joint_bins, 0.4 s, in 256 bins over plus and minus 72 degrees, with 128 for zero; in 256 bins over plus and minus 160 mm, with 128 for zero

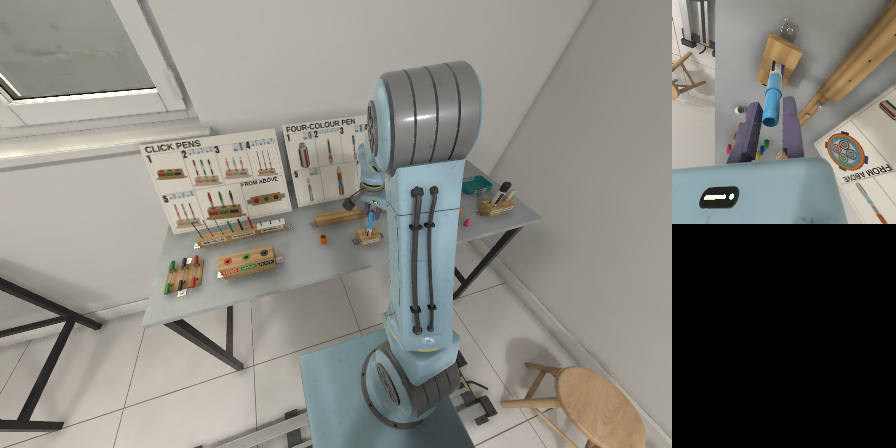R joints -9 19 -23 116 -5 55 18, 472 -78 123, -1 -1 -100, 79 61 -1, 25. Torso joints 384. Camera 16 162 611, 65 -19 -73, -28 -96 0

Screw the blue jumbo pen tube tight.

143 125 147 131 121 125 54 88 128
